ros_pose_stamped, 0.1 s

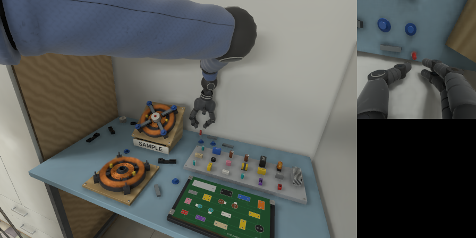R 1002 -263 68, 17 19 -97, -36 93 12, 24, tips 0 -24 177, 15 22 178, -15 22 178. Base. Camera 87 -697 583, 76 48 -44, 54 -84 1
pose: {position: {x: 1.0021, y: -0.2634, z: 0.0676}, orientation: {x: -0.177, y: 0.976, z: 0.078, w: 0.101}}
gripper: {position: 0.0239}
thumb: {thumb_x: 0.0000, thumb_y: -0.0240, thumb_z: 0.1766}
index: {index_x: 0.0152, index_y: 0.0223, index_z: 0.1779}
middle: {middle_x: -0.0152, middle_y: 0.0225, middle_z: 0.1782}
base: {forward: 0.0000, left: 0.0000, turn_left: 0.000}

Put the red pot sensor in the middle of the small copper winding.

pose: {position: {x: 1.0014, y: -0.2636, z: 0.0621}, orientation: {x: -0.177, y: 0.976, z: 0.077, w: 0.103}}
gripper: {position: 0.0242}
thumb: {thumb_x: 0.0000, thumb_y: -0.0243, thumb_z: 0.1767}
index: {index_x: 0.0152, index_y: 0.0226, index_z: 0.1786}
middle: {middle_x: -0.0152, middle_y: 0.0224, middle_z: 0.1784}
